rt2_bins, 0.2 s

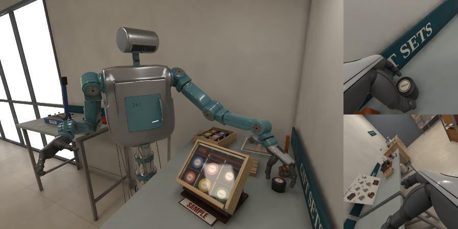R 349 -387 208, 90 41 -17, 35 -90 -27, 96, tips 15 -12 123, 21 106 124, 4 106 125. L 647 383 42, 10 -23 -97, -95 -32 -2, 45, tips 15 -5 125, 15 -88 125, 6 -43 74. Base. Camera 1029 -245 499, -88 39 -26, 42 91 -5

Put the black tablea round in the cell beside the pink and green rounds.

0 128 128 128 128 128 128 0 128 128 128 128 128 128 128 128 128 128 128 128 128 128 128 145 128 125 128 128 133 128 128 128 128 128 128 128
